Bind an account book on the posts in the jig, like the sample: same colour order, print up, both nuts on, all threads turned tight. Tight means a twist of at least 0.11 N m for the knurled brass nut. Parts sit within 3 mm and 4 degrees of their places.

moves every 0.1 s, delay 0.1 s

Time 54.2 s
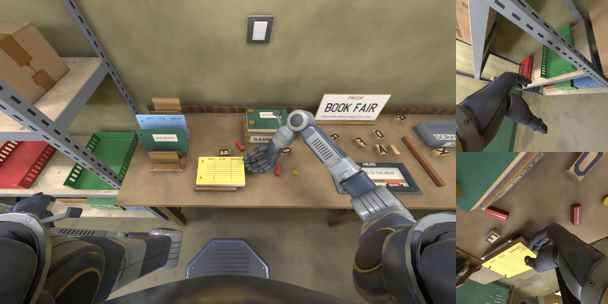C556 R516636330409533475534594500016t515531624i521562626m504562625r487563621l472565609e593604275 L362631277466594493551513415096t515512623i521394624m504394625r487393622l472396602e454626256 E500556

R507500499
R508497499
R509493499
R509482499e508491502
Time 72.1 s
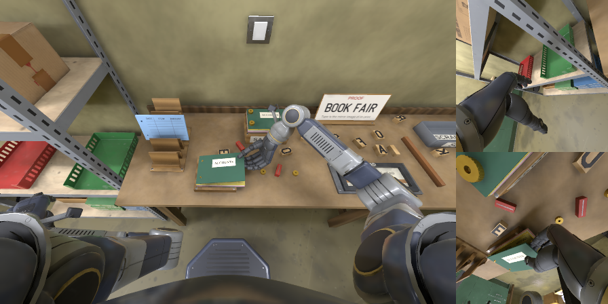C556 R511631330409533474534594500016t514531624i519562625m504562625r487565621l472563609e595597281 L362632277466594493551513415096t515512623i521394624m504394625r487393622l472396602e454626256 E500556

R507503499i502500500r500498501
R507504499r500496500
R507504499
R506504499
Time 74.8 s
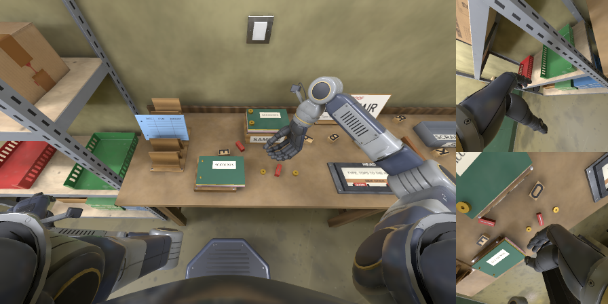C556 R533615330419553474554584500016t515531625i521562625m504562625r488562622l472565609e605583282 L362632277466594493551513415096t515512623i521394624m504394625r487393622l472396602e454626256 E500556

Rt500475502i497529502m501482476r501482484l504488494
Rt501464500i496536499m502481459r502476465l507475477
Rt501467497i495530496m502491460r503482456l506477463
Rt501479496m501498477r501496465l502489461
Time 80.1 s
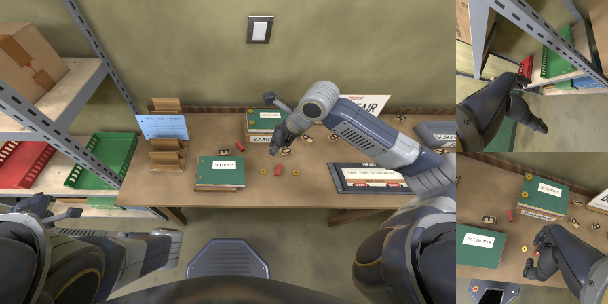C556 R533615328468587463521545587020t516523606i517571608m506544574r490540566l478539559e609576281 L362632277466594493551513415096t515512623i521394624m504394625r487393622l472396602e454626256 E500556

R499501498509485497500
R499501498510485497500
R499502497510485498500e505499492
R500504496509485497500
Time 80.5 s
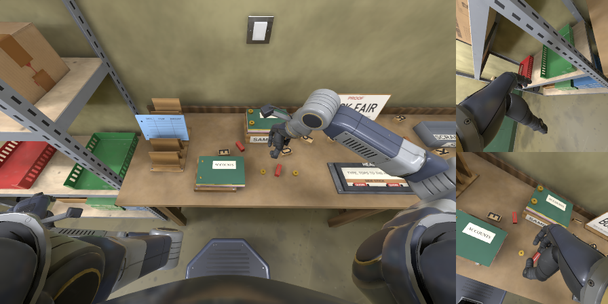C556 R533616327480593470502531595020t516523606i517571608m506544574r490540566l478539559e610576279 L362632277466594493551513415096t515512623i521394624m504394625r487393622l472396602e454626256 E500556

R500506496509486497500
R499508497510486498500
R499511497510485497500
R500514496509485497500
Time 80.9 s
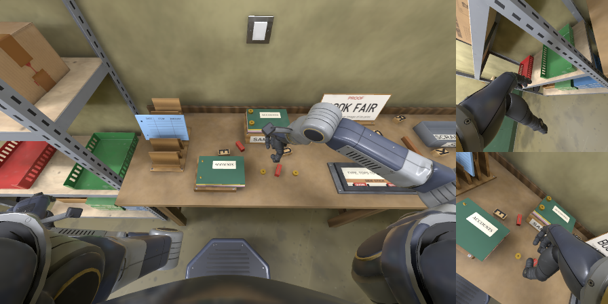C556 R534619327490598481481517597020t516523606i517571608m506544574r490540566l478539559e613577275 L362632277466594493551513415096t515512623i521394624m504394625r487393622l472396602e454626256 E500556

R500516497509486497500
R500519497509486497500e505506485
R500527497508488498500e503508485
R500533497506491499500
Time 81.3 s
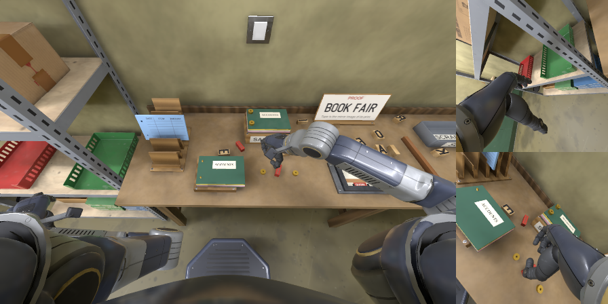C556 R534628326498600493461506592020t516523606i517571608m506544574r490540566l478539559e615580268 L362631277466594493551513415096t515512623i521394624m504394625r487393622l472396602e454626256 E500556

R500534498504493499500
R500531498503495499500
R500524498502497499500
R500515498502498499500
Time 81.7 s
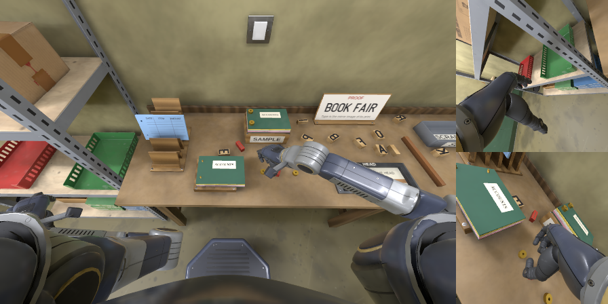C556 R534642326500600498452501588020t516523606i517571608m506544574r490540566l478539559e614586262 L362631277466594493551513415096t515512623i521394624m504394625r487393622l472396602e454626256 E500556

R500509499
R500505499
R500502499
hold
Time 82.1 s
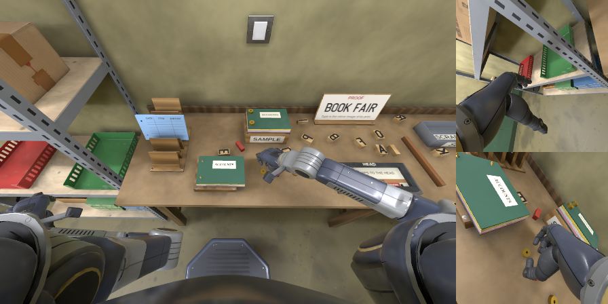C556 R534646326500600500451500587020t516523606i517571608m506544574r490540566l478539559e613588261 L362631277466594493551513415096t515512623i521394624m504394625r487393622l472396602e454626256 E500556

hold
R499506500500499501500
R499512500
R500512500
R500508500501500500500
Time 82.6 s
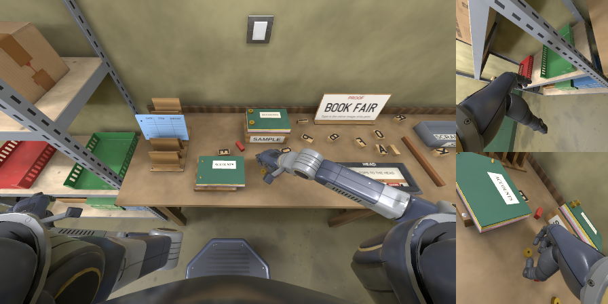C556 R534649326500600500450500587020t516523606i517571608m506544574r490540566l478539559e613589260 L362631277466594493551513415096t515512623i521394624m504394625r487393622l472396602e454626256 E500556

R500506499
R500504499
R500503499
hold
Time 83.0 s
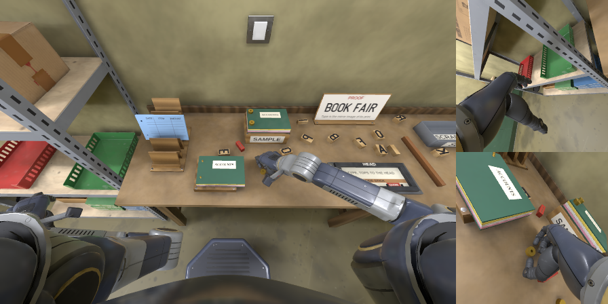C556 R534652326500600500450500587020t516523606i517571608m506544574r490540566l478539559e612591259 L362631277466594493551513415096t515512623i521394624m504394625r487393622l472396602e454626256 E500556

R500501499
hold
hold
hold
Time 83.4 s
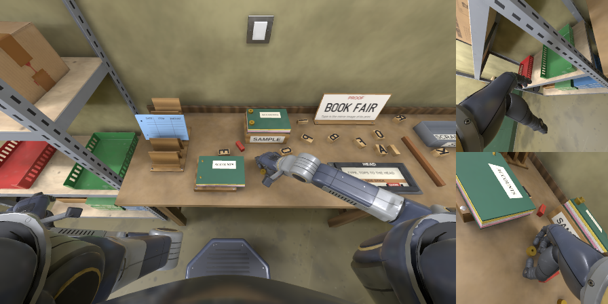C556 R534652326500600500450499587020t516523606i517571608m506544574r490540566l478539559e612591259 L362631277466594493551513415096t515512623i521394624m504394625r487393622l472396602e454626256 E500556

Rt501505500i501495500
hold
Ri501495500
Ri500495500
Rt500501500i500495500
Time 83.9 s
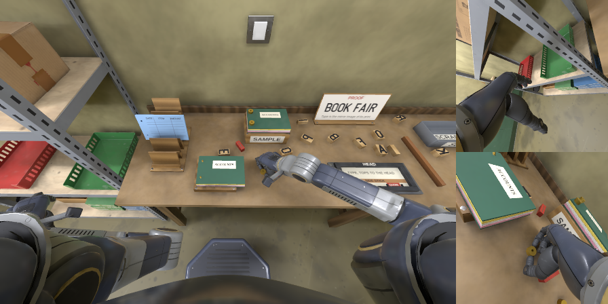C556 R534652326500600500450500587013t517527606i518566608m506544574r490540566l478539559e612591259 L362631277466594493551513415096t515512623i521394624m504394625r487393622l472396602e454626256 E500556

Rt500502500i500495500
Rt500503500i501494500
Rt500501500i500499499
Rt500501499i500497498m500500499r500500499l501500499
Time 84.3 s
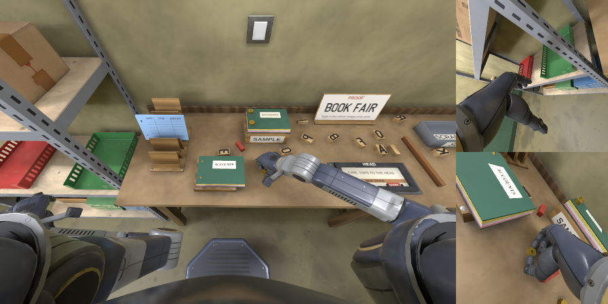C556 R534652326500600500450500587009t517529607i518562609m506543574r490540566l478539559e612591259 L362631277466594493551513415096t515512623i521394624m504394625r487393622l472396602e454626256 E500556

Rt501504498i501496497m500500497r500500497l501500497
Rt501505498i501494497
Rm500500497r500500497
R500495499t500506498i501492497m500500497r500500497l501500498
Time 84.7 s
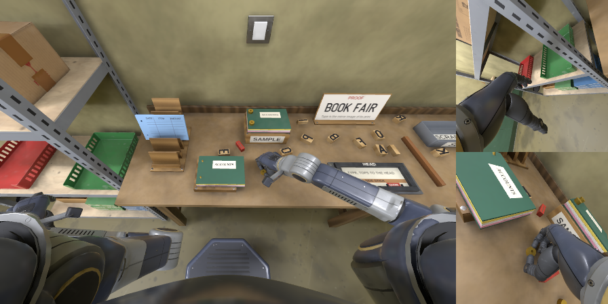C556 R534652326500600500450500587008t518530606i518562608m506544571r490540563l479539557e612591259 L362631277466594493551513415096t515512623i521394624m504394625r487393622l472396602e454626256 E500556

R499488499m500500497l501500498
R496479500501498500500m500500497r500500497l500500498e504487509
R492469500501495500500m500500497r500500497l500500498
R486463500502492500500
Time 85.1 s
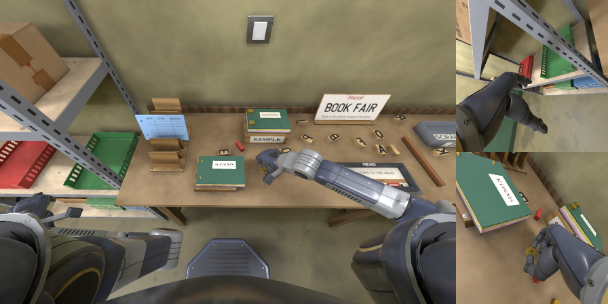C556 R533646326500600501448499586008t518530607i518561609m506544568r490540560l479539555e613589261 L362631277466594493551513415096t515512623i521394624m504394625r487393622l472396602e454626256 E500556

R480460500504489501500m500500497r500501498l500501498
R475465500506486502500
R473473500507484502500
R472481501507484501500m500501498r499501499l500501499
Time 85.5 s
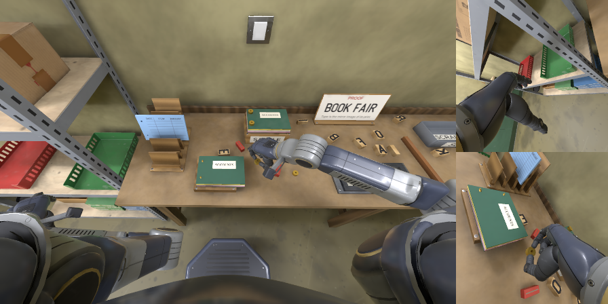C556 R523630327497600508434492574008t518530607i518561609m506544564r491541558l479540552e614581269 L362632277466594493551513415096t515512623i521394624m504394625r487393622l472396602e454626256 E500556

R471488501507484501500e493489522
R471493501506483501500
R471496501505483501500r500501499l500501499
R470497502504483501500
